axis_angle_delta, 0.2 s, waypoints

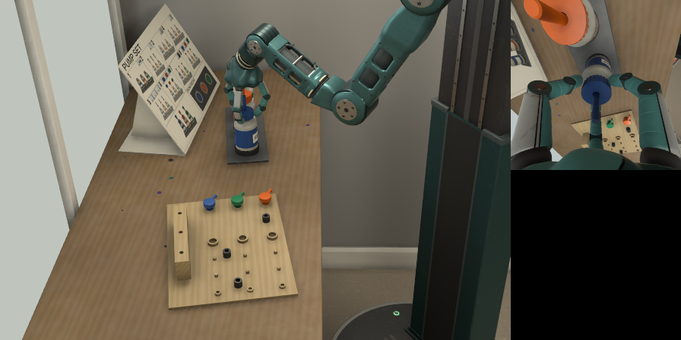R 289 -428 126, 3 -4 -100, -22 97 -4, 46, tips 0 -32 152, 28 16 152, -26 15 152. Base. Camera 1085 1072 1094, -40 -73 -56, -86 51 -5

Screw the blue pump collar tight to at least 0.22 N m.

position: 0.0 0.1 -0.1; rotation: 0.05 -0.07 -1.00 3.8; gripper: 2.4; thumb: 0.0 2.8 -1.3; index: -3.5 -2.0 -2.1; middle: 3.3 -1.9 -2.1
base: 0.0 0.0 0.0
